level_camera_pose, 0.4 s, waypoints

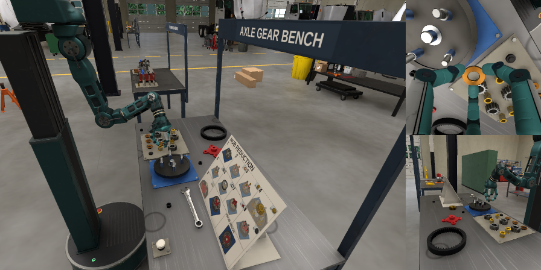R -205 595 975, 0 100 0, -57 0 82, 32, tips 0 -24 152, 21 12 152, -21 12 152. Base. Camera 708, 1 49 87, 100 -2 0
R449649494500600500443500582032t500500500i500500500m500500500 B500500500

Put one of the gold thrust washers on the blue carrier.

R475647476500600500457500590017t500512495i485491493m515492493
